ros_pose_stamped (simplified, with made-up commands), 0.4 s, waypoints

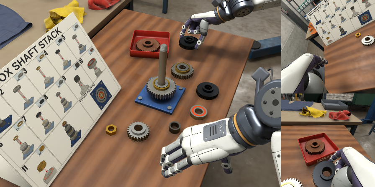R 572 -505 804, 35 36 -87, 71 -71 0, 44, tips 14 7 124, 15 87 126, 6 45 62, -10 42 57, -22 41 52. L 543 120 929, 0 0 -100, -100 0 0, 96, tips 15 12 123, 21 -106 124, 4 -106 125, -13 -107 122, -28 -104 102. Base. Camera 600 469 1435, 11 -72 -69, -99 -16 0
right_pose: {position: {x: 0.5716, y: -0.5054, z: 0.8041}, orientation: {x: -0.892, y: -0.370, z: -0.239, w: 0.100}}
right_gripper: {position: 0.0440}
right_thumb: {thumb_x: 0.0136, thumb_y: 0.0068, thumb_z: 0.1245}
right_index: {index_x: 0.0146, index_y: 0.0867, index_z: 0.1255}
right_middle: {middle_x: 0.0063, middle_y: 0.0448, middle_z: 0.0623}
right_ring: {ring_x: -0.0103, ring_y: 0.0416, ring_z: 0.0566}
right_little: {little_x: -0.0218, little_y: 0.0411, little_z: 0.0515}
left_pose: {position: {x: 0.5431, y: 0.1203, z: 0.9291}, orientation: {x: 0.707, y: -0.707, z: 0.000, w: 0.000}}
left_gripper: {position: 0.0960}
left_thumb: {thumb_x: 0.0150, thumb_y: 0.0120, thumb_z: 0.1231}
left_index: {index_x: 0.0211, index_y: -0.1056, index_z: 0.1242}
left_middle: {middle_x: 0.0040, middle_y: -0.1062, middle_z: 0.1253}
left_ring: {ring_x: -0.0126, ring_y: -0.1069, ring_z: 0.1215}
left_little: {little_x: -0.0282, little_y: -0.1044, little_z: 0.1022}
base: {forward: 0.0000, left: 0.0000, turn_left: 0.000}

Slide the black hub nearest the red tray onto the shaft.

right_pose: {position: {x: 0.5948, y: -0.4322, z: 0.8783}, orientation: {x: -0.877, y: -0.405, z: -0.233, w: 0.110}}
right_gripper: {position: 0.0289}
right_thumb: {thumb_x: 0.0175, thumb_y: 0.0338, thumb_z: 0.1215}
right_index: {index_x: 0.0170, index_y: 0.0592, index_z: 0.1225}
right_middle: {middle_x: 0.0063, middle_y: 0.0449, middle_z: 0.0621}
right_ring: {ring_x: -0.0102, ring_y: 0.0435, ring_z: 0.0557}
right_little: {little_x: -0.0216, little_y: 0.0416, little_z: 0.0510}
left_pose: {position: {x: 0.5429, y: 0.1206, z: 0.9290}, orientation: {x: 0.707, y: -0.707, z: 0.000, w: 0.000}}
